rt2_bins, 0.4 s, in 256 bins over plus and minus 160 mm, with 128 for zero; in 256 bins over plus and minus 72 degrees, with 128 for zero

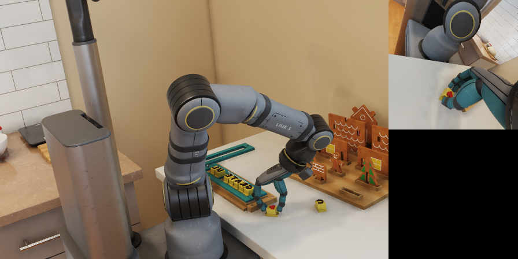R 249 -48 24, 0 0 -100, -63 78 0, 25, tips 13 20 105, 18 58 106, 4 58 106. Base. Camera -356 -877 618, 43 83 -35, 86 -49 -12

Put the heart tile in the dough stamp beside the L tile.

0 128 128 127 128 128 128 241 128 135 127 128 123 127 128 125 127 128 128 128
